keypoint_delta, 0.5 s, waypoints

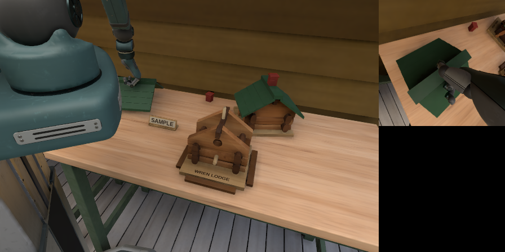R -281 450 952, -60 80 -2, 80 60 3, 0, tips 66 88 72, 23 50 73, 6 34 82. Base. Camera 1375, 1 57 82, 100 -2 0

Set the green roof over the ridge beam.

R500497500499500500499500500t483504498i500500501m500500500 B500500500
